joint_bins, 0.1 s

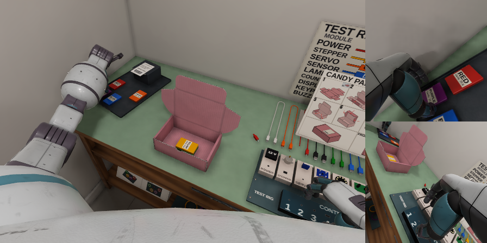R joints 62 55 -51 127 56 -53 8, 599 -90 965, 17 13 -98, 58 79 21, 60, tips 21 18 153, 30 98 155, 5 98 154. L joints 44 50 16 59 3 -82 62, 563 963 853, -1 0 -100, 10 -99 0, 59, tips 22 -18 153, 30 -98 155, 6 -98 155. Torso joints 490. Base. Camera 167 28 1558, 51 46 -72, 68 -74 1

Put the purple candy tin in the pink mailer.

128 128 128 128 128 128 128 129 128 128 128 128 128 128 128 128 128 128 127 127 126 128 131 127 112 128 124 128 128 130 128 128 129 128 128 128 128 128
